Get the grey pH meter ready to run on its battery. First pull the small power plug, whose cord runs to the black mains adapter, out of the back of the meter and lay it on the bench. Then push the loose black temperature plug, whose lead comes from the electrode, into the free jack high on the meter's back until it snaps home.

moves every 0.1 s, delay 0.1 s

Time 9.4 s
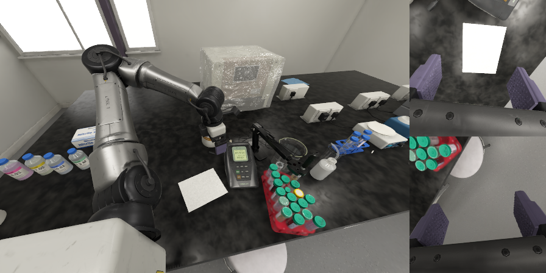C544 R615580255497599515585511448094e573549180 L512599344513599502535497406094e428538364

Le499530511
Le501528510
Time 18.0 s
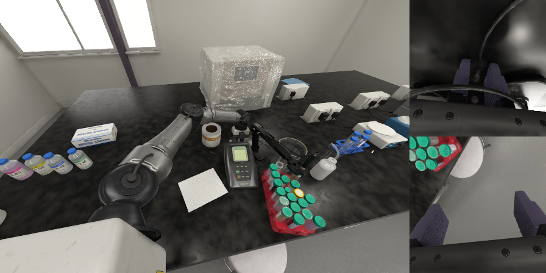C544 R615580255497599515585511448094e573549180 L555660399501598479600499504023e486589373

L499455504500500501503
L497443505500501500500
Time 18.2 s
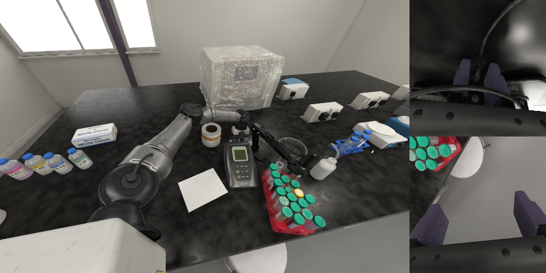C544 R615580255497599515585511448094e573549180 L555657399501598479600500504024e485588373

L495448501501504499500
L491463497503513497500
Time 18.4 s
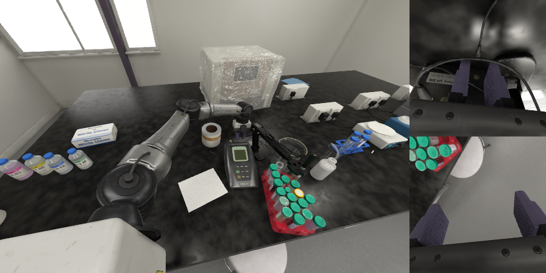C544 R615580255497599515585511448094e573549180 L555645401501598479600500504024e483584374

L488477493504524496500
L485486491505530495500
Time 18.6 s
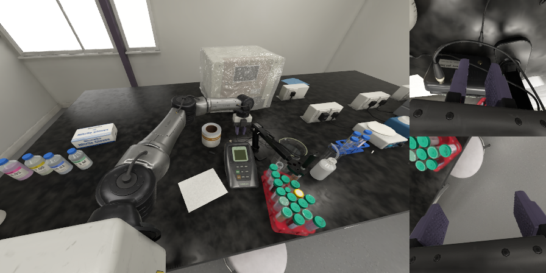C544 R615580255497599515585511448094e573549180 L553636400501598481600498496026e478581376

L483490490506532494500
L481493489506531493500
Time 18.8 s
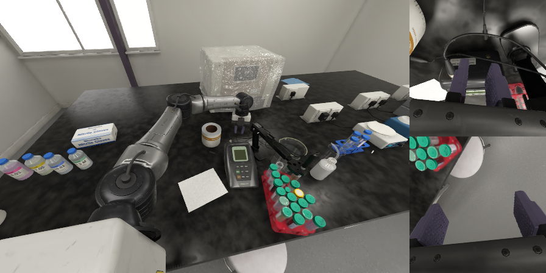C544 R615580255497599515585511448094e573549180 L549632398502599486595494469026e470579377

L481495488506531493500
L481497488505531494500
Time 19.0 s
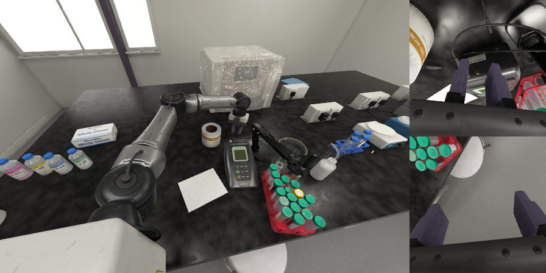C544 R615580255497599515585511448094e573549180 L545631395504599490585491448026e464577377

L481499488506531494500
L480500487506531494500
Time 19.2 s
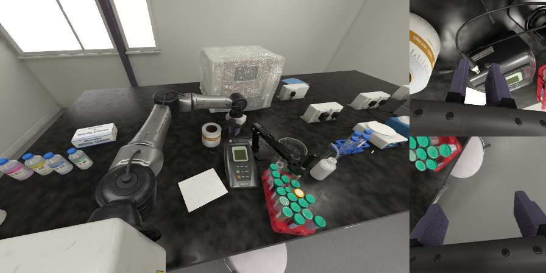C544 R615580255497599515585511448094e573549180 L541630393506600493570491429026e458576377

L479500487506531494500
L480500487505531494500
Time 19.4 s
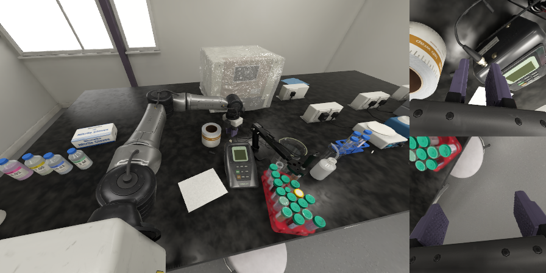C544 R615580255497599515585511448094e573549180 L537631390509599496552492415026e451575377

L480501487505531494500
Re500500500 L480501487505531493500e471496495
